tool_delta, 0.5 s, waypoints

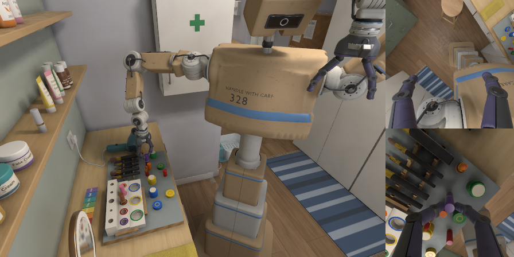R -260 744 887, 0 100 0, 65 0 76, 15, tips 0 -16 146, 0 15 146. L 417 233 559, 0 100 0, -93 0 38, 126, tips 0 75 146, 0 -74 147. Base. Camera 1620, 0 54 84, 100 1 0

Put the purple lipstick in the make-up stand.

R472463434500500500485t500510496i500485494 L499500500 B500500500
